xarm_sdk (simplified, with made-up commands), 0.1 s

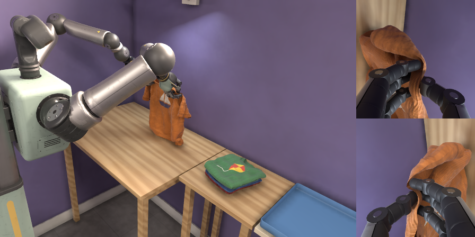R 679 -111 320, 71 9 -70, -70 9 -70, 0, tips 0 -4 143, 23 1 144, 0 13 148, -23 0 144. L 682 111 320, 71 -9 -70, 71 10 70, 0, tips 0 4 143, 23 -2 144, 0 -13 148, -23 -2 144. Base. Camera -227 -1021 788, 64 63 -43, 72 -69 6
right.set_servo_cartesian([678.6, -110.6, 320.1, -134.7, 7.6, -90.0])
right.set_gripper_position(0)
right.move_thumb(0.0, -4.4, 143.1)
right.move_index(23.0, 0.5, 143.9)
right.move_middle(0.0, 12.8, 147.8)
right.move_ring(-23.0, 0.2, 144.3)
left.set_servo_cartesian([681.9, 110.6, 319.7, 135.2, 7.9, 90.3])
left.set_gripper_position(0)
left.move_thumb(0.0, 4.4, 142.9)
left.move_index(23.0, -1.5, 143.6)
left.move_middle(0.0, -12.5, 147.8)
left.move_ring(-23.0, -2.2, 144.2)
base.move(0.0, 0.0, 0.0)

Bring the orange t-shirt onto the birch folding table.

right.set_servo_cartesian([657.1, -110.1, 296.9, -137.0, 7.9, -89.9])
right.move_thumb(0.0, 3.9, 138.8)
right.move_index(23.0, 0.7, 143.9)
right.move_middle(0.0, 0.7, 143.5)
right.move_ring(-23.0, -0.4, 144.1)
left.set_servo_cartesian([660.5, 110.9, 297.5, 137.3, 8.0, 90.1])
left.move_thumb(0.0, -4.3, 138.3)
left.move_index(23.0, -1.4, 143.6)
left.move_middle(0.0, -0.4, 143.5)
left.move_ring(-23.0, -1.9, 143.7)
base.move(0.1, -0.2, 0.0)
